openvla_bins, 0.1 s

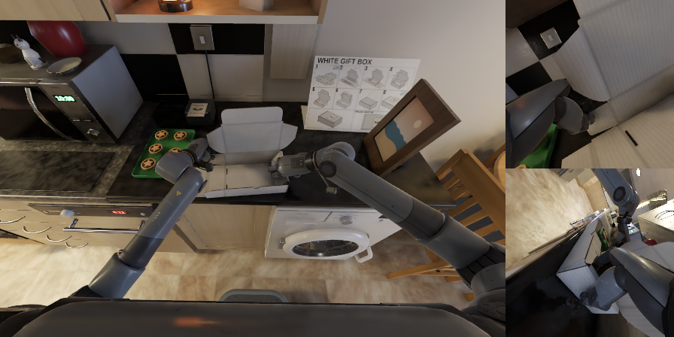R 105 21 682, -15 20 97, -99 -3 -14, 28, tips 16 25 124, 26 71 124, 6 69 124, -13 41 62. L -153 -48 716, 25 29 92, 1 95 -30, 0, tips 15 -45 121, 24 -57 126, 6 -57 126, -14 -43 56. Base. Head 1 52. Camera 590, 0 -61 -79

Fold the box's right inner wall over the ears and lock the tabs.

128 128 128 128 128 128 74 128 128 128 128 128 128 128 128 128 128 128 129 128 129 127 128 128 128 0 128 128 128 128 128 128 128 128 128 128 128 128 128 128 128 128 128
